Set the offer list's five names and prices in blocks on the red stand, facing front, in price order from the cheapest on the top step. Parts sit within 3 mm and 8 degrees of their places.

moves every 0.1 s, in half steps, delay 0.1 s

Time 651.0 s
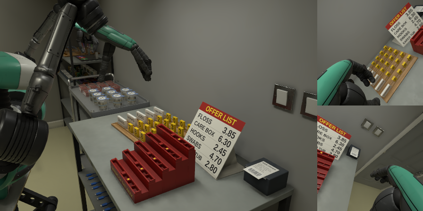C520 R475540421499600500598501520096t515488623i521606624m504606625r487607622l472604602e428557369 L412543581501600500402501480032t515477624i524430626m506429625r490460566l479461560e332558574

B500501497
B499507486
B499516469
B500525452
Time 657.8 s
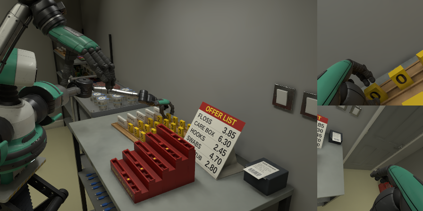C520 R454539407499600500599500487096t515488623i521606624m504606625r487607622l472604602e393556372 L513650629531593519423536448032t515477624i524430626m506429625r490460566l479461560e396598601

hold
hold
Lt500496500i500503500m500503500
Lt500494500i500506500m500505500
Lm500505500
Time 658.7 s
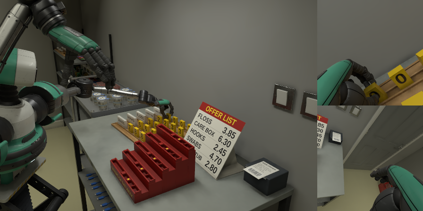C520 R454539407499600500599501487096t515488623i521606624m504606625r487607622l472604602e393556372 L513650629531593519423536448016t515469624i524439626m506438625r490460566l479461560e396598601

Lt500501500i500502500m500505500
Lt500499499i500503499m500501499
Lt500492498i499504499m500502499r500500499l500500499
Lt501486496i499506498m500503498r500500497l500500497
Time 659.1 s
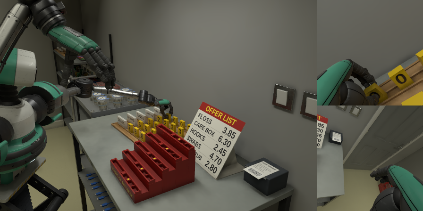C520 R454539407499600500599500487096t515488623i521606624m504606625r487607622l472604602e393556372 L513650629531593519423536448013t515469624i524442626m506441625r490460566l479461560e396598601

Lt501483495i499507497m500506497l501500497
Lt501485495i499508497r500500497
L500498500r500500497l501499497
Lr500500497
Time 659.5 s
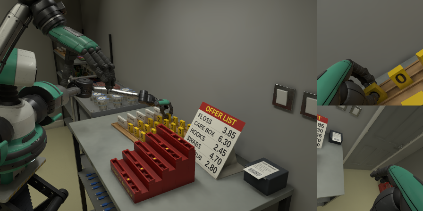C520 R454539407499600500599500487096t515488623i521606624m504606625r487607622l472604602e393556372 L513650629531593519423536448010t515467624i524442626m506441625r490460563l479461557e396598601

Lr500500497l500500498
Li498508497r500500497l500500498
hold
hold
L500484500r499499498l500499498
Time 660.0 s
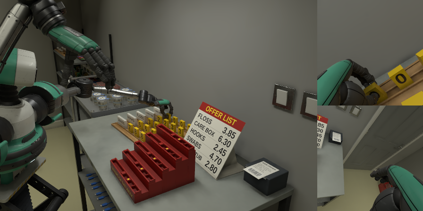C520 R454539407499600500599500487096t515488623i521606624m504606625r487607622l472604602e393556372 L513650629531593519423536448010t515467624i524442626m507441625r491460558l479460553e396598601

L498470496
L494454483
L488446466t502485496r500498499l500499499
L481438440
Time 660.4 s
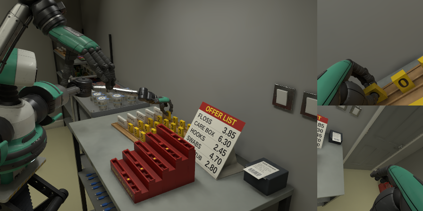C520 R454539407499600500599501487096t515488623i521606624m504606625r487607622l472604602e393556372 L512643627531593519423536448010t515467624i524442625m506441625r490459557l478459551e393596602

L475438419
L471446405
L470454399
L470462395499502503500
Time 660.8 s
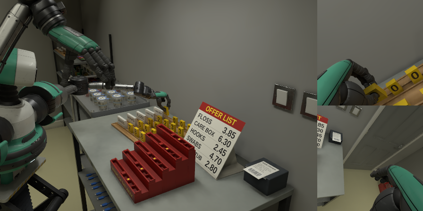C520 R454539407499600500599501487096t515488623i521606624m504606625r487607622l472604602e393556372 L507631610531593519423537448010t515467625i524443625m506441625r490458556l478458551e388594604

L471466392
L471470390497502504500
L471472390
L471472390497502504500
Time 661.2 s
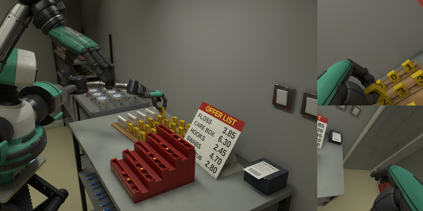C520 R454539407499600500599501487096t515488623i521606624m504606625r487607622l472604602e393556372 L500624587530594518422535449010t515467625i524443625m506441625r490458556l478458551e390594603

L472474389e537492489
L472474389499502503500e542488487
L470474388499502503500
L470478388497502504500
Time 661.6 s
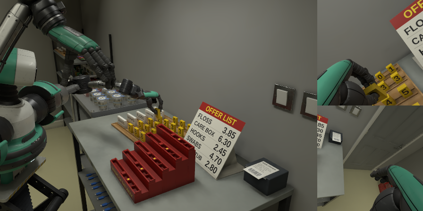C520 R454540407499600500599501487096t515488623i521606624m504606625r487607622l472604602e393557372 L494618565529594517421534450010t515467625i524443625m506441625r490458556l478458551e398592600

L471478387497502504500
L473482387
L475486386499502503500t503485495r500499500e576484449
L477490385499504503500e576482440
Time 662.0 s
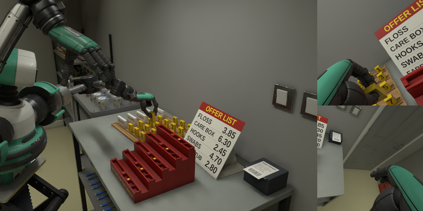C520 R454539407499600500599500487096t515488623i521606624m504606625r487607622l472604602e393556372 L488614541528595516420532450010t515467625i524443625m506441625r490458556l478458551e413590592

L478494387499504503500e573486435
L478502387499502503500e572488427
L480508386499502503500e567478418
L481512385499502503500e559466415
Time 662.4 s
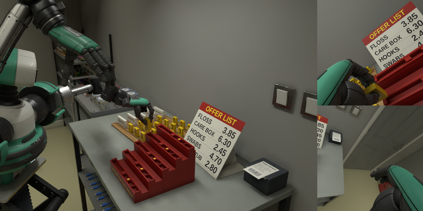C520 R454539407500600500599500487096t515488623i521606624m504606625r487607622l472604602e393556372 L483614517527595515418531452010t516467625i524442625m507441624r490457556l478458551e428586577

L484518386497502504500e549454411
L485522388497502504500e539446404
L486526390499504503500e529442398
Re500500500 L485534392e521446393
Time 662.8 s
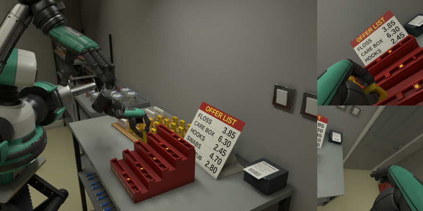C520 R454540407499600500599501487096t515488623i521606624m504606625r487607622l472604602e393557372 L480618493525596514417528452010t516467625i524442625m507441624r490457556l478458551e437576556

L485536392498502501500e512452388
L485538392e503458384
L486536394498502501500e497472384
L488534404t502484495m499505499e498498402
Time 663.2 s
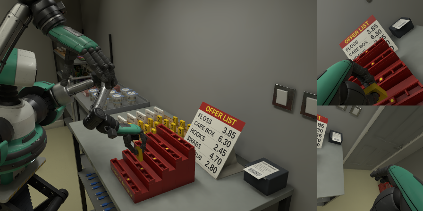C520 R454540407499600500599501487096t515488623i521606624m504606625r487607622l472604602e393557372 L477626471524596513416528453010t516467625i524442625m507441624r490457556l478458551e438567532

L490530417e498516417
L493526442
L493524466
L498510486
